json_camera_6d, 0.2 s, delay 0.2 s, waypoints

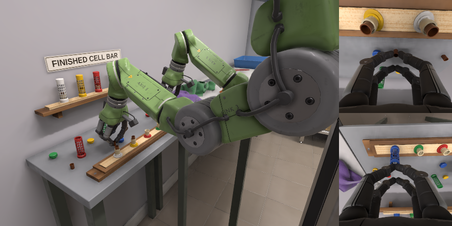R -15 -49 846, -28 80 53, -54 32 -77, 0, tips 18 -6 147, 18 6 146, -18 7 147, -18 -5 147. L -207 89 705, -28 80 54, -54 33 -77, 6, tips 19 11 146, 18 -10 145, -18 -6 144, -18 5 144. Base. Camera 1191, -1 -92 -38
{"right": {"position": [-0.015, -0.049, 0.846], "rotation": [0.791, 0.505, -0.345, -0.544, 0.323, -0.775], "gripper": 0.000, "thumb": [0.018, -0.006, 0.147], "index": [0.018, 0.006, 0.146], "middle": [-0.018, 0.007, 0.147], "ring": [-0.018, -0.005, 0.147]}, "left": {"position": [-0.207, 0.089, 0.705], "rotation": [0.790, 0.510, -0.341, -0.544, 0.327, -0.773], "gripper": 0.006, "thumb": [0.019, 0.011, 0.146], "index": [0.018, -0.010, 0.145], "middle": [-0.018, -0.006, 0.144], "ring": [-0.018, 0.005, 0.144]}, "base": [0.000, 0.000, 0.000]}

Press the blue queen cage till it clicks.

{"right": {"position": [-0.014, -0.037, 0.851], "rotation": [0.790, 0.507, -0.344, -0.540, 0.313, -0.781], "gripper": 0.000, "thumb": [0.018, 0.029, 0.121], "index": [0.018, -0.039, 0.106], "middle": [-0.018, -0.041, 0.104], "ring": [-0.018, 0.043, 0.103]}, "left": {"position": [-0.179, 0.054, 0.707], "rotation": [0.789, 0.512, -0.338, -0.543, 0.325, -0.774], "gripper": 0.000, "thumb": [0.019, -0.002, 0.140], "index": [0.018, 0.008, 0.137], "middle": [-0.018, 0.008, 0.137], "ring": [-0.018, -0.009, 0.137]}, "base": [0.000, 0.000, 0.000]}
